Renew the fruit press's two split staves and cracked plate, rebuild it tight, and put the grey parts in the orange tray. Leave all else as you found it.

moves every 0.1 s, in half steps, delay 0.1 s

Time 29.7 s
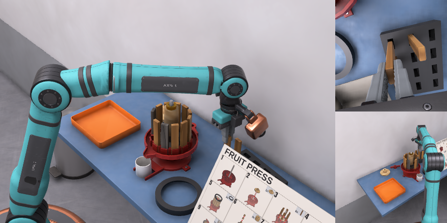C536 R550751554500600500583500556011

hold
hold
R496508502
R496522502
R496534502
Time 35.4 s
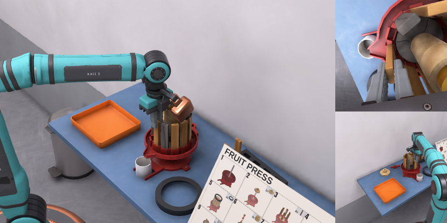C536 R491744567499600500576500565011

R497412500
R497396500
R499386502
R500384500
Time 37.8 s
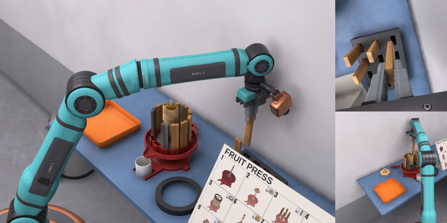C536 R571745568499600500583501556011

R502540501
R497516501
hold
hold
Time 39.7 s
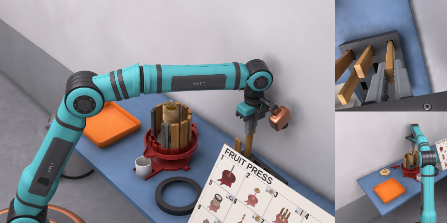C536 R572756569500600500583500556011

R497536501
R497524501
hold
hold
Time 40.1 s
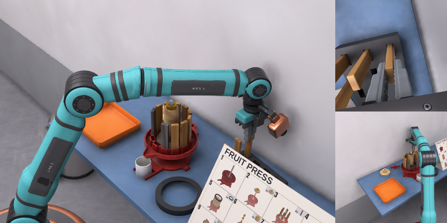C536 R572762569500600500583500556011

R497498501500500500514
hold
hold
hold
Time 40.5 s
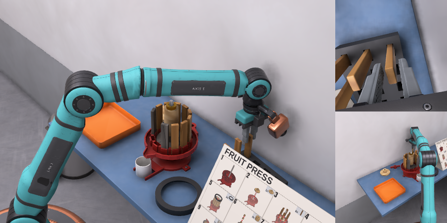C536 R572762568500600500583500556025

hold
hold
hold
hold
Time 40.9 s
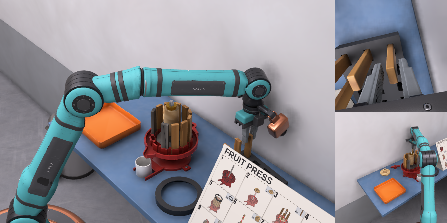C536 R572762568500600500583500556025

hold
hold
R497470501
R497442501
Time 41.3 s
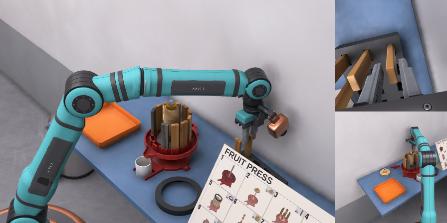C536 R572761568500600500583500556025

R490414500500498500500
R474406499500494500500
R440402495500486500500
R405406492500476500500
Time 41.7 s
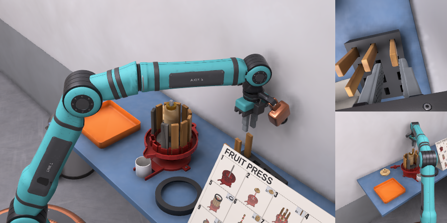C536 R567745568500600500580500559025

R376418490500468500500
R359436490500462500500
R352452488499460501500
R347462487499458501500
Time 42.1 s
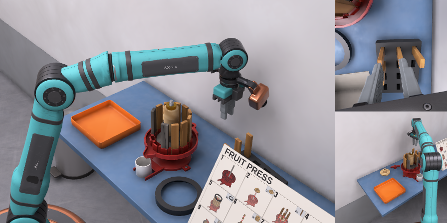C536 R543732566500600500565500576025

R346472487498458501500
R345480486500460500500
R347492486500464500500
R356506488500470500500
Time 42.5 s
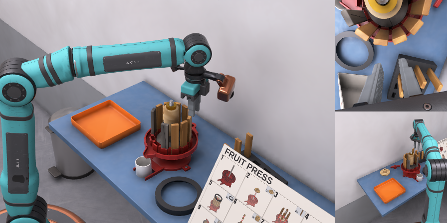C536 R515729563500600500543500590025

R389522491500478500500
R425538492501488502500
R463552497501494502500
R485560499
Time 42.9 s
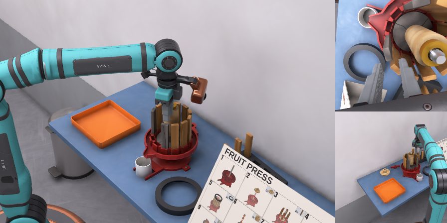C536 R499735562500600500533500594025

R496554499
R497540499
R497520499
R498506501500500500475
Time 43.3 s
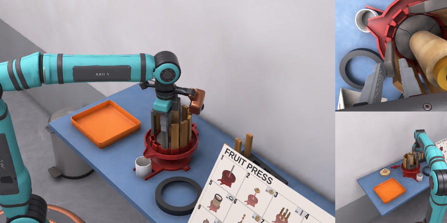C536 R499744562500600500533500594025

hold
hold
hold
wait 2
R497472499
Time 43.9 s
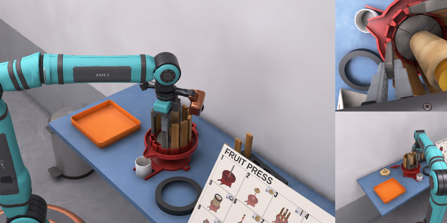C536 R499744562499600500533500594011

R497442499
R498410501
R498392501
R498384501
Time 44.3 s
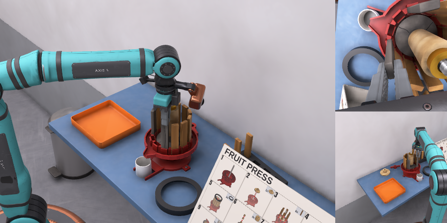C536 R499733562500600500533500594011

R497382499
R496384501
R494392502499496498500
R481414513499488496500
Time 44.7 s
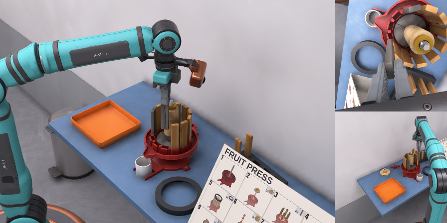C536 R499711562500600500533500594011

R464440523498478494500
R438474543496460489500
R414500560497442482500
R402526573502422475500
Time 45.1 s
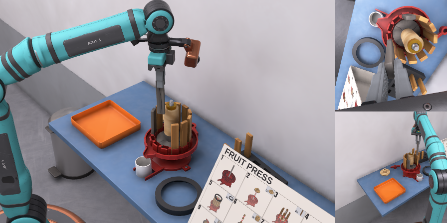C536 R491702567505600499515501599011

R396540578504408472500
R402550579511398471500
R408554576514394471500
R411556574520392474500
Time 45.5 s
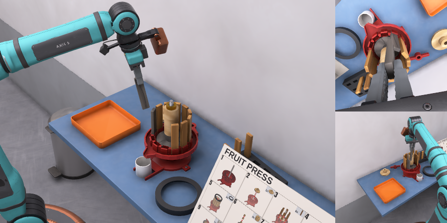C536 R473710582521597509457500590011

R411556570524392476500
R411558571529392481500
R410560568532392487500
R408566569534392494500
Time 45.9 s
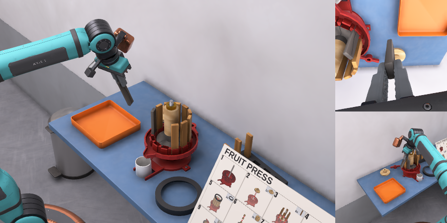C536 R457721595518591538409501542011

R405572567534394498500
R400580565534394503500
R397588562533398509500
R405596555528410512500
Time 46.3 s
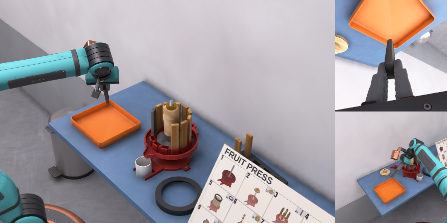C536 R439735607486581558403501476011

R420598545520428513500
R447586528512450510500
R471568514508470507500
R488540503
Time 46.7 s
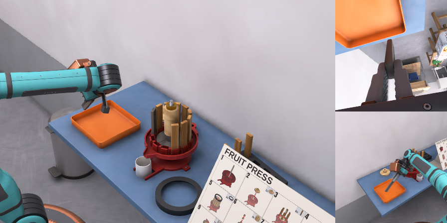C536 R426752615457572554422500438011

hold
R497502499
hold
hold
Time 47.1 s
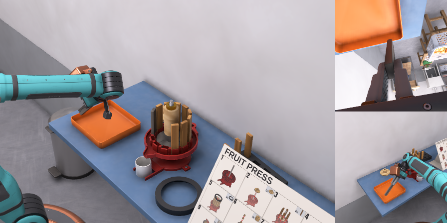C536 R425755615454571554424500435011

hold
hold
R498500496
hold
hold
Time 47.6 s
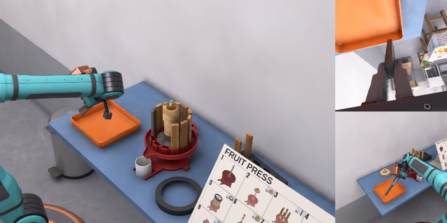C536 R425756615454571554424500435011

hold
R500520496500498500500
R501542493
R499556494
R499556494
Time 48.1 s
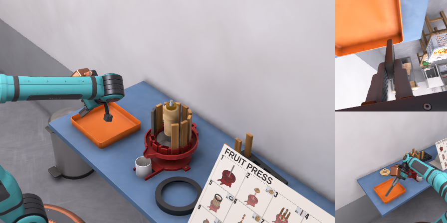C536 R425761614454571553424500435011

R507548487
R516542478500500500500
R524542472
R525550469
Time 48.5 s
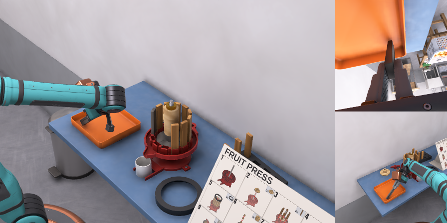C536 R427769611453570554424500434011

R521556471
R519558475
R513556482
R509548486
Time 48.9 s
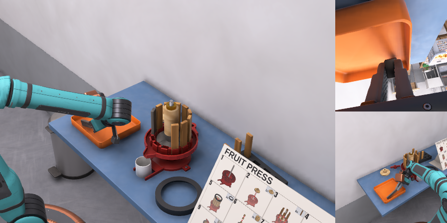C536 R432780606453570554424500435012

R506538490
R504530494
R500518496
hold
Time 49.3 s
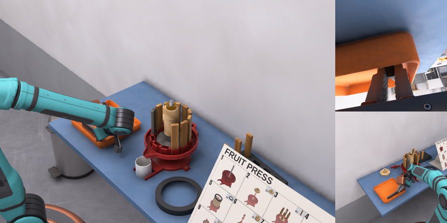C536 R433787605453570554424500434011

hold
hold
R500500500499500498511
hold
